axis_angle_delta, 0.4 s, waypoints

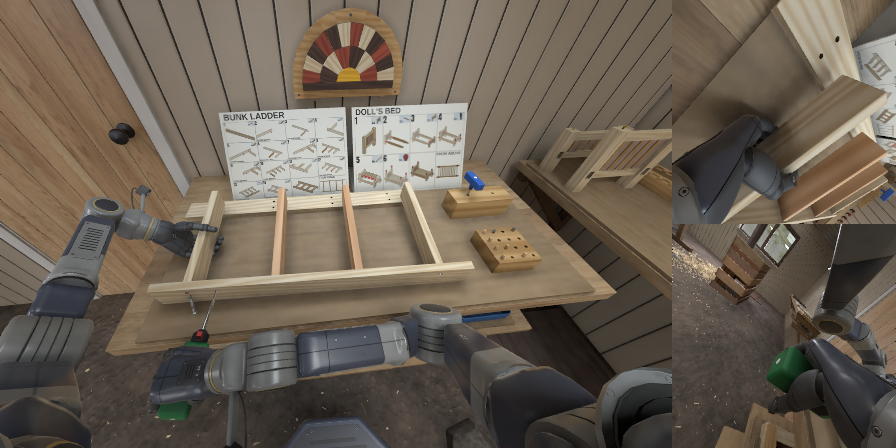R 226 261 878, 6 38 -92, 0 92 39, 17, tips 12 13 128, 24 48 112, 5 41 115, -12 47 116, -37 84 109. L 597 298 892, 3 -100 -8, -20 -8 98, 34, tips 17 -23 122, 21 -76 124, 4 -68 125, -12 -72 120, -26 -82 109. Base. Head -4 45. Camera 117 -3 1396, 70 -5 -71, -7 -100 0

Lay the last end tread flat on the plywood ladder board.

right position: 4.7 -7.5 5.2; rotation: 0.27 0.71 -0.65 8.5; gripper: 0.1; thumb: -0.2 0.9 0.0; index: -0.5 -0.8 -0.6; middle: 0.0 -0.4 -0.3; ring: 0.2 -0.9 -0.5
left position: -0.1 0.0 0.2; rotation: 0.64 -0.62 -0.45 0.6; gripper: 1.9; thumb: 0.0 -4.9 -2.2; index: -0.1 3.1 -0.9; middle: 0.1 1.6 -0.6; ring: 0.1 0.9 -0.3; little: 0.2 0.4 0.0
base: 0.0 0.0 0.0
